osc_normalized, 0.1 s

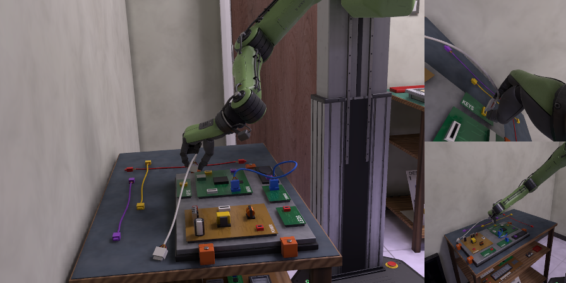R 225 -658 887, -35 -18 -92, -23 -94 27, 12, tips 16 25 125, 16 59 125, 7 45 63, -10 44 56. Base. Camera 1372 -864 1271, -94 22 -27, 24 97 -5

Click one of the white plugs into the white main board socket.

[-0.029, 0.031, 0.025, 0.174, 0.153, -0.078, 1.00, 0.000, 0.000, 0.000, 0.000, 0.000, 0.000, 0.000, 0.000, 0.000, 0.000, 0.000, 0.000, 0.000, 0.000, 0.000]
